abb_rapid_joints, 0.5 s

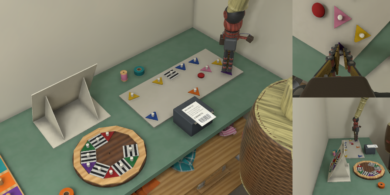R joints 43 37 36 84 0 23 -64, 446 -383 37, 0 0 -100, 37 -93 0, 11. Torso joints 369. Camera -24 866 1066, 44 -58 -68, -82 -57 -5
MoveAbsJ [42.7,37.4,35.7,84.0,-0.4,22.6,-63.7], vmax, fine, tool0;
g_MoveTo 10.5;
Set_torso [368.7];

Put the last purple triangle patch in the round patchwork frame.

MoveAbsJ [42.1,34.9,35.4,85.7,-0.4,23.9,-63.2], vmax, fine, tool0;
g_MoveTo 6.9;
